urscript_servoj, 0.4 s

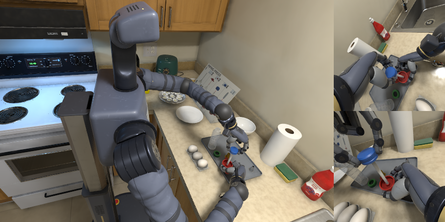R joints 25 34 -42 90 80 -33 23, 544 -51 961, -12 82 -56, 99 15 0, 31, tips 15 15 124, 15 77 125, 6 45 63, -10 43 56, -22 42 51. L joints 72 18 -78 100 43 -77 55, 539 -50 1080, 1 1 -100, -90 44 0, 31, tips 15 -24 124, 24 -69 125, 6 -71 125, -10 -43 56, -22 -42 51. Torso joints 830. Base. Camera 50 -524 1719, 21 77 -61, 98 -20 9
servoj([0.4335, 0.5886, -0.7389, 1.5688, 1.3986, -0.5676, 0.4055]) # right
rq_move(174) # right
set_thumb([0.015, 0.015, 0.124]) # right
set_index([0.015, 0.077, 0.125]) # right
set_middle([0.006, 0.045, 0.063]) # right
set_ring([-0.010, 0.043, 0.056]) # right
set_little([-0.022, 0.042, 0.051]) # right
servoj([1.2511, 0.3095, -1.3662, 1.7494, 0.7583, -1.3388, 0.9556]) # left
rq_move(172) # left
set_thumb([0.015, -0.024, 0.124]) # left
set_index([0.024, -0.069, 0.125]) # left
set_middle([0.006, -0.071, 0.125]) # left
set_ring([-0.010, -0.043, 0.056]) # left
set_little([-0.022, -0.042, 0.051]) # left
set_torso([0.830])
set_base([0.000, 0.000, 0.0000])

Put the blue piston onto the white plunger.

servoj([0.4333, 0.5856, -0.7403, 1.5607, 1.4020, -0.5678, 0.3976]) # right
rq_move(215) # right
set_thumb([0.015, 0.036, 0.120]) # right
set_index([0.017, 0.056, 0.121]) # right
set_ring([-0.011, 0.043, 0.055]) # right
set_little([-0.021, 0.041, 0.051]) # right
servoj([1.2632, 0.3454, -1.3755, 1.7273, 0.8646, -1.2129, 0.7508]) # left
rq_move(211) # left
set_thumb([0.016, -0.044, 0.119]) # left
set_index([0.023, -0.061, 0.123]) # left
set_middle([0.006, -0.061, 0.122]) # left
set_little([-0.021, -0.042, 0.051]) # left
set_base([0.000, 0.000, -0.0004])
